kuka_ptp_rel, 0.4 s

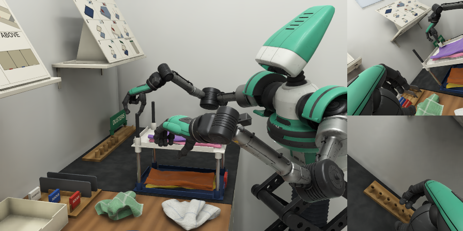R joints 70 60 -34 104 41 -88 47, 614 -377 198, 18 -8 -98, 90 -40 19, 32, tips 15 23 124, 24 70 126, 6 70 126, -10 40 66, -21 39 59. L joints 70 40 -12 73 102 -88 -49, 612 247 248, 19 -50 -84, -31 78 -54, 31, tips 15 -24 124, 21 -69 126, 4 -70 125, -13 -71 122, -28 -73 109. Torso joints 170. Base. Camera 851 1074 556, -27 -93 -25, -96 28 0

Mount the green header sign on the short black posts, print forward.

R: PTP_REL {A1 -5.74, A2 5.82, A3 2.98, A4 -5.85, A5 2.92, A6 9.09, A7 -4.22}
R: GRIP(31.5)
L: GRIP(30.9)
